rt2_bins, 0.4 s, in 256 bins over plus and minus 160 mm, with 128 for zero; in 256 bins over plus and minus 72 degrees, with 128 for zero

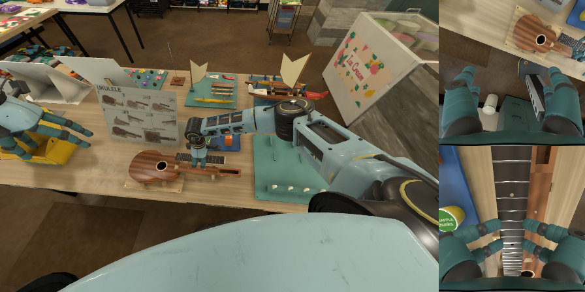R 447 -17 874, -1 0 -100, -94 34 1, 26, tips 19 -21 109, 19 22 109, -19 22 109, -19 -21 109. L 423 331 1182, 0 0 -100, 0 -100 0, 112, tips 19 66 131, 19 -66 131, -19 -66 131, -19 66 131. Base. Head -15 58. Camera 121 -16 1497, 51 -14 -85, -26 -97 0

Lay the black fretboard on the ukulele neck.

0 118 144 126 128 128 128 229 128 128 128 128 128 128 128 128 128 128 128 128 128 128 128 128 128 128 0 128 128 128 128 128 128 128 128 128 128 128 128 128 128 128 128 128
